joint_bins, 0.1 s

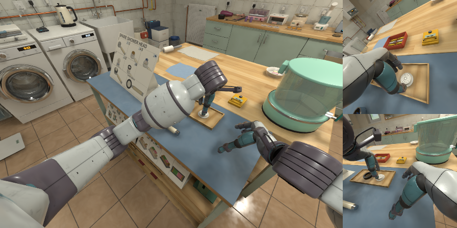R joints 78 53 -61 138 24 -71 110, 614 -47 80, 19 61 -77, 95 -30 0, 85, tips 21 -14 152, 22 129 153, 9 54 93. L joints 75 23 -39 111 15 -108 56, 764 96 62, 0 0 -100, -95 -30 0, 52, tips 22 -22 153, 34 -94 155, 9 -95 155. Torso joints 361. Base. Head 24 44. Camera 233 33 514, 65 29 -70, 40 -91 0

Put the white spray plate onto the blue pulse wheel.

128 128 128 128 128 128 128 183 128 128 128 128 128 128 128 128 128 126 128 127 127 126 131 128 112 128 128 128 128 128 128 128 128 128 128 128 128 128 128 128
